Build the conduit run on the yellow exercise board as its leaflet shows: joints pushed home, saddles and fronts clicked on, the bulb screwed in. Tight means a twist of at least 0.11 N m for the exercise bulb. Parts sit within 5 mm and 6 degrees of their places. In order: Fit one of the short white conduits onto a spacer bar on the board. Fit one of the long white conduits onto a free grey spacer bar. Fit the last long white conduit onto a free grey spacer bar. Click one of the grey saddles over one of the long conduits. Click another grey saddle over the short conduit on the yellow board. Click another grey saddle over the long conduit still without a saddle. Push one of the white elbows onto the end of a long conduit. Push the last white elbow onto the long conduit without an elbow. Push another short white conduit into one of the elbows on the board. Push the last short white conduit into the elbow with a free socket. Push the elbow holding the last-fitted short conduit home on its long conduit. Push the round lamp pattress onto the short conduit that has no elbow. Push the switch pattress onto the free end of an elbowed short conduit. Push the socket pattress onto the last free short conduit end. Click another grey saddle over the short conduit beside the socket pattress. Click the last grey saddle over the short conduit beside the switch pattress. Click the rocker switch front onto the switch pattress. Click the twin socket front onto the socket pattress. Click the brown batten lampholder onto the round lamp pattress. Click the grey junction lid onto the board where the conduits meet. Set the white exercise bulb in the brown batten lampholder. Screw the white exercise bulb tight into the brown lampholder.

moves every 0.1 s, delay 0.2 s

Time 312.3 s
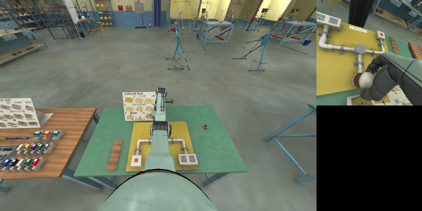C545 R504691403523594525438534429052t519515649i531586650m508587650r487548580e504625328 E500545

R499500503501541501500t501514499i499493499m500492498r500500496
R499501503501541501500r500500497
R500501503500541500500r500500497
R500500503500541500500r500501497
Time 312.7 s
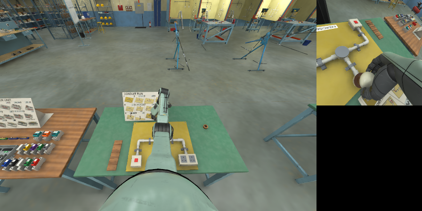C545 R504691404533594507408534479050t519518649i531586650m508587650r487549575e507629325 E500545

R501501503501540500500
R502501503501539500500r500501497
R502501502500540500500
R502501502500540500500r500501497
